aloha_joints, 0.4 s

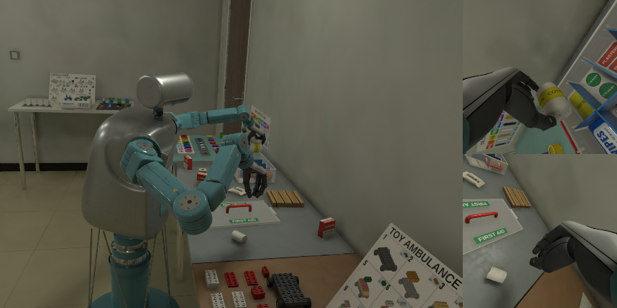R joints 80 51 -47 127 72 -87 32, 479 -165 972, 0 0 -100, 82 58 0, 8, tips 15 35 124, 21 58 126, 4 59 125. L joints 65 77 -40 77 53 -66 3, 541 667 924, -9 39 -91, -98 -21 0, 42, tips 15 -8 124, 15 -86 125, 6 -43 73. Torso joints 201. Base. Camera 376 -1345 1482, 2 95 -30, 100 0 7
[1.130, 1.349, -0.690, 1.346, 0.931, -1.147, 0.049, 0.44, 0.015, -0.008, 0.124, 0.015, -0.086, 0.125, 0.006, -0.043, 0.073, 1.401, 0.887, -0.826, 2.223, 1.259, -1.523, 0.556, 0.09, 0.015, 0.035, 0.124, 0.021, 0.058, 0.126, 0.004, 0.059, 0.125, 0.201, 0.000, 0.000, 0.000]

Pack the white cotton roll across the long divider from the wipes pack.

[1.120, 1.351, -0.693, 1.351, 0.930, -1.138, 0.058, 0.41, 0.015, -0.009, 0.124, 0.015, -0.084, 0.125, 0.006, -0.043, 0.073, 1.401, 0.887, -0.826, 2.223, 1.259, -1.523, 0.556, 0.08, 0.015, 0.036, 0.125, 0.021, 0.058, 0.126, 0.004, 0.059, 0.125, 0.201, 0.000, 0.000, 0.000]
